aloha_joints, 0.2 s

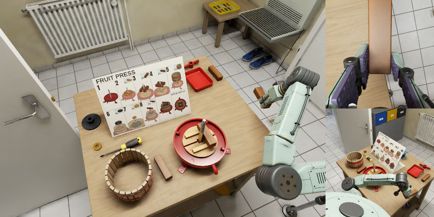R joints -59 93 65 132 -97 -91 -38, 617 -84 123, 27 -21 -94, -60 -80 0, 31. Torso joints 589. Base. Camera 532 647 857, 45 -41 -80, -71 -70 -4
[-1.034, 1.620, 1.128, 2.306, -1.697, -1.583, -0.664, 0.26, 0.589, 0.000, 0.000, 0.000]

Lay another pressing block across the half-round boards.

[-1.138, 1.595, 1.077, 2.305, -1.737, -1.622, -0.582, 0.20, 0.589, 0.000, 0.000, 0.000]
